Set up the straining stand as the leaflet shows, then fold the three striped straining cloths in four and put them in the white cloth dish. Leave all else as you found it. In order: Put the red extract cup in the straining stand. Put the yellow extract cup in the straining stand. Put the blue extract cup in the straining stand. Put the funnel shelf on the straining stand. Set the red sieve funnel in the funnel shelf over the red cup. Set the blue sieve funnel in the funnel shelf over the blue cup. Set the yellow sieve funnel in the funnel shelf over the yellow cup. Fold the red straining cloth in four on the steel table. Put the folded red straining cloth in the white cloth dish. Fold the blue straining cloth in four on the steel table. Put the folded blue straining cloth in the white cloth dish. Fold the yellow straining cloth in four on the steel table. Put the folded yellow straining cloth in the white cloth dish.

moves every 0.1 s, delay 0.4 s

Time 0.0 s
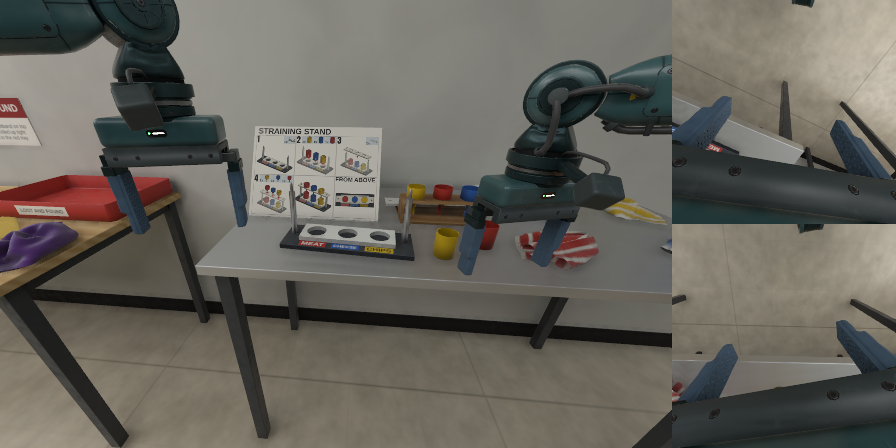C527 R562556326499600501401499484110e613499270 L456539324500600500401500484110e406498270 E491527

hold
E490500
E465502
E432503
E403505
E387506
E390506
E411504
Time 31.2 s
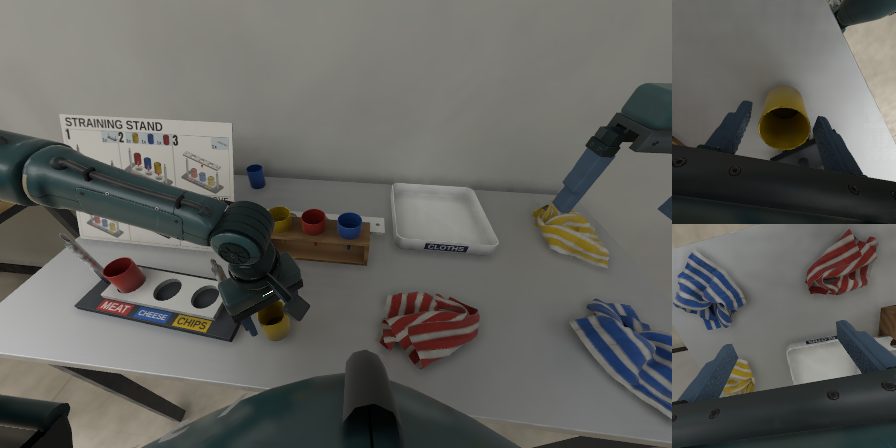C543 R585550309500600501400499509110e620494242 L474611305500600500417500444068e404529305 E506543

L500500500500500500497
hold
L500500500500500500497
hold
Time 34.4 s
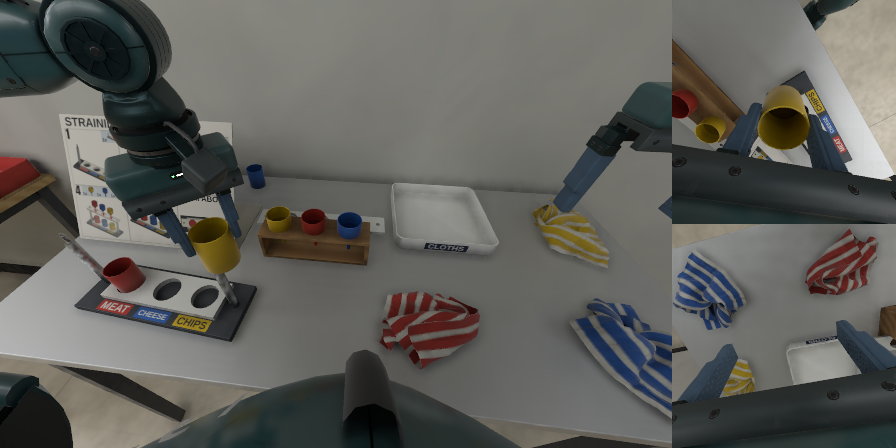C543 R585550309499600501400499509110e620494242 L459564309500600500417500444048e389513286 E506543

L478529510
L486535507
L492536504
L497533502
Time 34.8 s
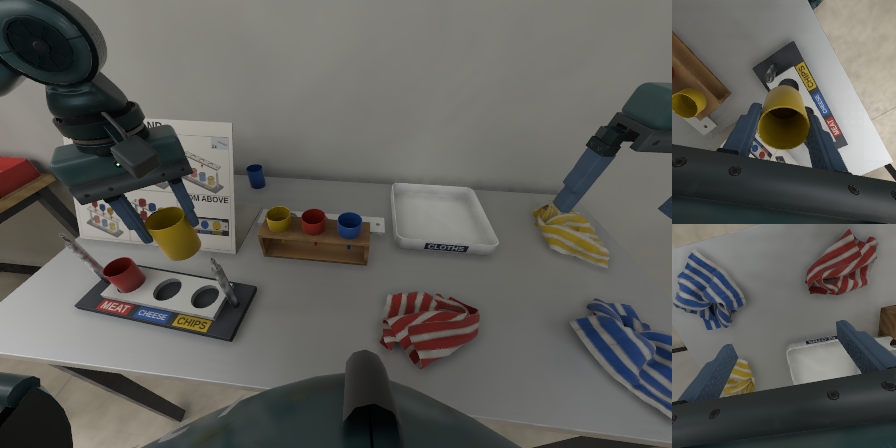C543 R585550309499600501400499509110e620494242 L442566315500600500417500444048e380521277 E506543

L500527500e500503500
L501522500e499503500
L501516500e500504501
L500512500
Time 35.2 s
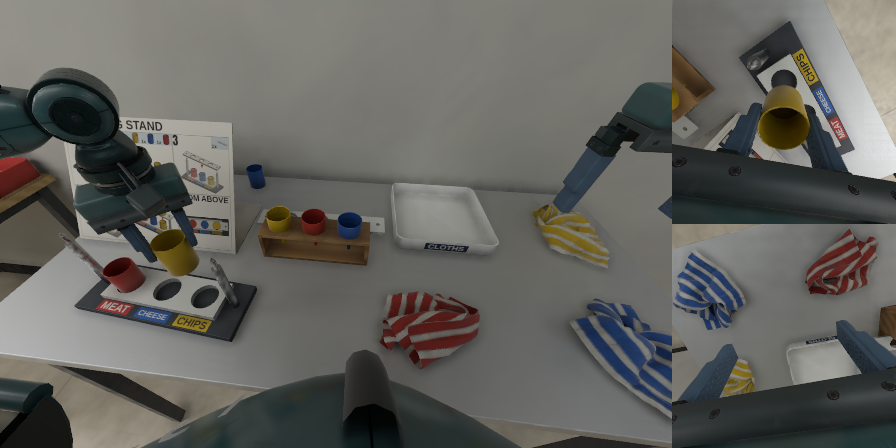C543 R585550309499600501400499509110e620494242 L437581318500600500417500444048e377529273 E506543

L500506500
hold
hold
L500503500
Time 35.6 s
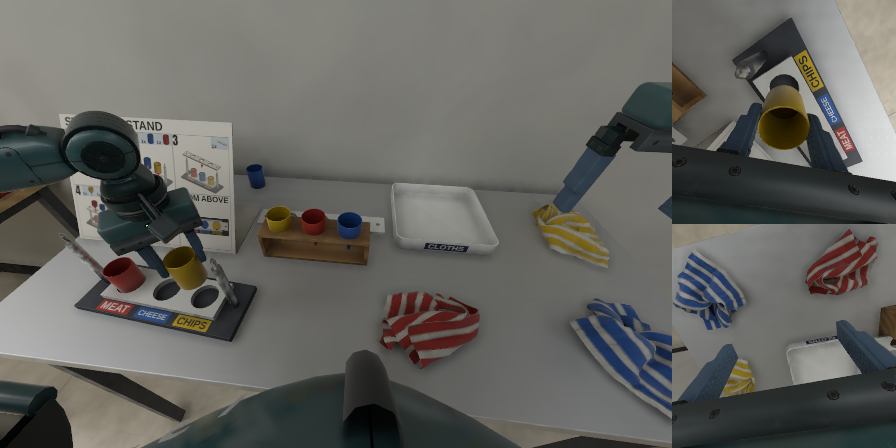C543 R585550309500600501400499510110e620493242 L437590318500600500417500444048e376531274 E506543

L500506500
L500510500
L500514500
L500517500
L500519500
